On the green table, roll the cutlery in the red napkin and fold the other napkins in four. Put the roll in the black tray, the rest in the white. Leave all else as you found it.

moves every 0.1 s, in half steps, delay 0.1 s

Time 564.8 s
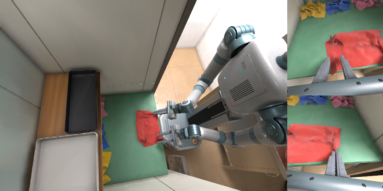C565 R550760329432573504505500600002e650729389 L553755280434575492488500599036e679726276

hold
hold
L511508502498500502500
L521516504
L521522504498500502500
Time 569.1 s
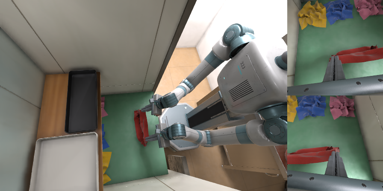C565 R524735326452588504509500600002e607723372 L530735277452588494488500599002e630727278

hold
hold
hold
L502498500
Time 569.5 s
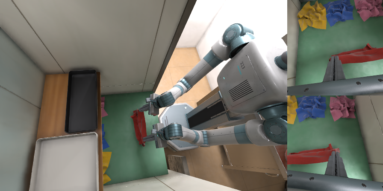C565 R521733326454589503508500600002e602721372 L527733276454589495488500599002e625726278

hold
R498500500 L498500498
R481504498501502496500 L481504498501500496500
R462508496500506492500 L462508496500500490500
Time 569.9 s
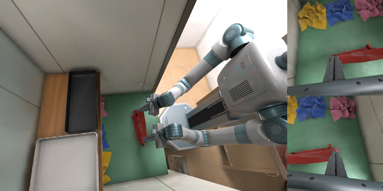C565 R521733326454589503508500600002e602721372 L527733276454589495488500599002e625726278

R450514494499508488500 L450514494501500487500
R445518493497508486500 L446518495501500485500
R452526494497508484500 L452526496503500485500
R458530495496508480500 L456530495502500481500
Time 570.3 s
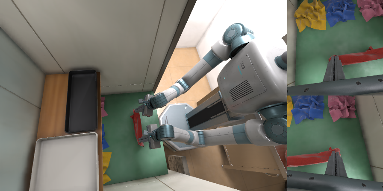C565 R512736325460592505513500599002e595717368 L519736275461592495488500599002e615723277

R462538496496508480500 L462538496502500481500
R467540497496508480500 L467538497502500481500
R477528499 L479528498501500487500
R490510500499502494500
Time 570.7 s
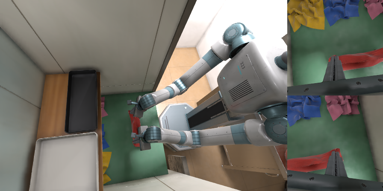C565 R505743324473596505518500598002e588712364 L511743274472596497488500599002e605718276

L500500502
hold
hold
hold
